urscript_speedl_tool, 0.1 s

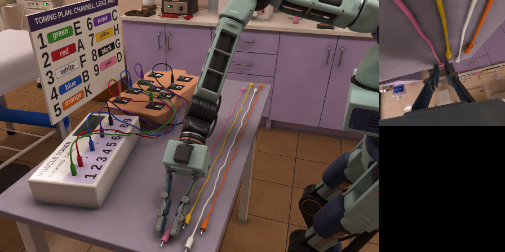R -47 523 500, -26 57 -78, 95 -2 -33, 19. Base. Camera 549, 0 49 87, 100 1 0

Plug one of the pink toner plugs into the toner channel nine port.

speedl(in_tool([0.000, -0.003, 0.008, 0.00, 0.00, 0.00]), a=5)
rq_move(220)
set_base([0.000, 0.000, 0.00])
